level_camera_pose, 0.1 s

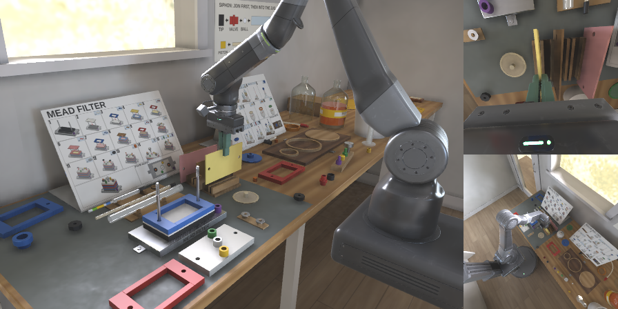R -12 388 1036, -1 100 2, -74 -2 67, 3. Base. Camera 522, 1 36 93, 100 -3 0
R497597509499600502426498567003 B500500500

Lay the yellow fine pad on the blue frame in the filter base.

R496589504508599515413500549000
